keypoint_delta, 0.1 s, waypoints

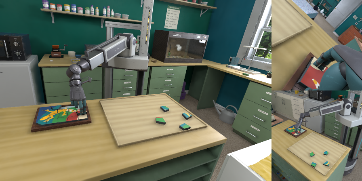R -261 450 732, 5 99 -10, 46 -11 -88, 48, tips 15 14 122, 23 77 123, 6 77 123, -8 29 64, -17 31 56. Base. Camera 490, 4 38 92, 100 -9 0

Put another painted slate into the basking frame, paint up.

R492505512521500463506492492t501512498i499493500m500494499r500500499l500500502 B501500500
